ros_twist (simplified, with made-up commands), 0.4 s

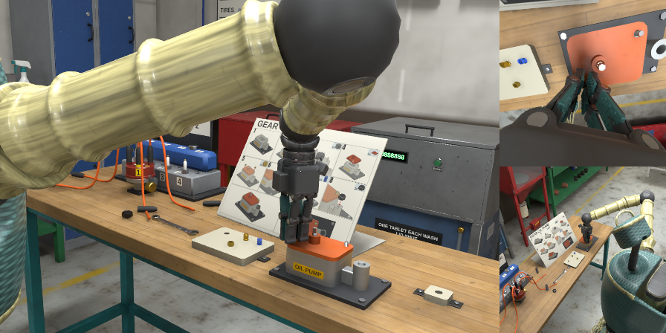R 621 -332 95, 0 0 -100, -29 -96 0, 8. Camera -68 -945 447, 66 72 -23, 74 -67 3

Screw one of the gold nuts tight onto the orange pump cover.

twist: {linear: {x: 0.000, y: 0.000, z: -0.001}, angular: {x: 0.01, y: 0.00, z: -1.93}}
gripper: {position: 0.000}
